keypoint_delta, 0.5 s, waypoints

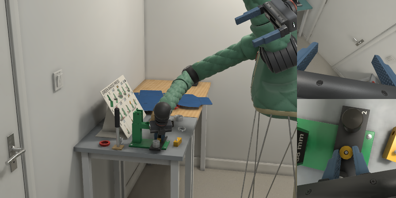R 47 802 2008, -8 89 45, 98 0 18, 25. L 274 138 1142, -91 40 -5, -22 -41 89, 110. Base. Camera 842, 0 28 96, 100 1 0

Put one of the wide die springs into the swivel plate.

R500492498488500498514499501 L500500500 B500500500
